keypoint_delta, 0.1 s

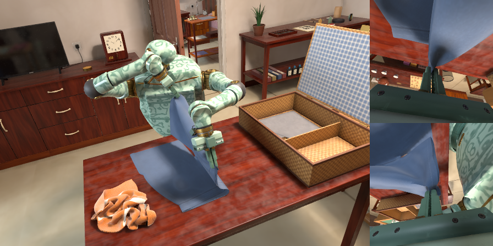R -94 519 1148, 43 89 17, -36 0 93, 3. L 42 657 773, 17 90 -39, 93 -1 37, 4. Base. Camera 1596, -5 51 86, 99 10 0

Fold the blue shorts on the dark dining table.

R504517501498501506501501497 L500510500495500497503500501
